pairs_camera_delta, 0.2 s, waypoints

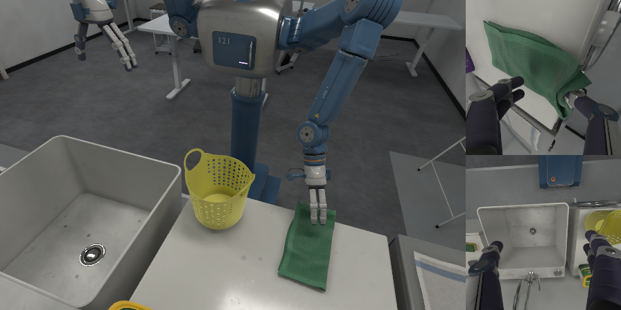R -324 -243 652, -4 75 66, 95 23 -21, 126, tips 0 -75 146, 12 74 147, -12 74 147. L 240 171 739, 8 99 13, 20 -14 97, 61, tips 0 40 145, 12 -39 147, -12 -38 147. Camera 650, 4 -75 -66

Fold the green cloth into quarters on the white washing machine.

R: position x=+0 y=+0 z=+0 rotation rx=-0.1 ry=+0.0 rz=+0.0 | L: position x=+0 y=-1 z=+2 rotation rx=+0.1 ry=+0.0 rz=-0.1 grip=-9 thumb thumb_x=+0 thumb_y=-5 thumb_z=+0 index index_x=+0 index_y=+5 index_z=+0 middle middle_x=+0 middle_y=+5 middle_z=+0
